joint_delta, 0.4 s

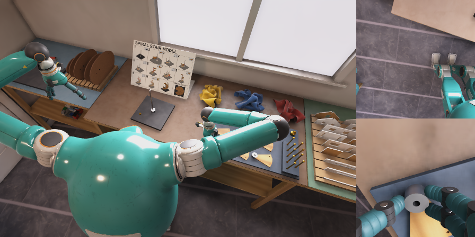R joints 65 89 -81 131 74 -75 92, 285 -360 31, -9 -17 -98, 87 -50 1, 21, tips 0 -20 146, 12 18 147, -12 18 147. L joints 89 100 -50 123 -63 102 -40, 321 331 326, 0 0 -100, 0 -100 0, 126, tips 0 75 145, 12 -74 147, -12 -74 147. Torso joints 477. Base. Camera -240 -209 992, 57 3 -82, 6 -100 0

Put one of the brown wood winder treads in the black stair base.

R507508506506511494497483t500517493i500487495m500487495
